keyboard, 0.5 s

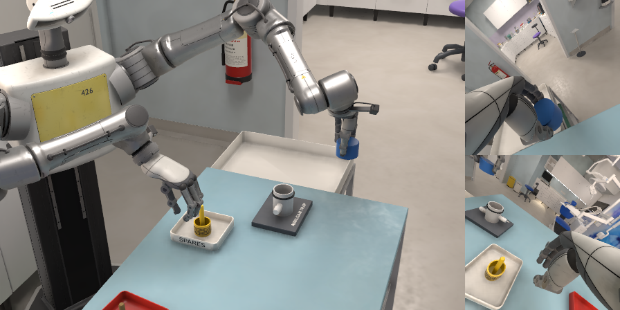R -131 782 1107, 9 99 -5, 89 -11 -43, 24, tips 15 31 134, 25 71 135, 6 71 135, -11 71 131. L 284 753 1347, 0 100 0, -30 0 -95, 50, tips 13 -18 134, 25 -85 135, 7 -83 135, -11 -77 131. Base. Camera 911, -1 50 87, 100 2 0

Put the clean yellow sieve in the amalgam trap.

R> d30 f14 w70 q6 L> x15 thumb -1 0 0
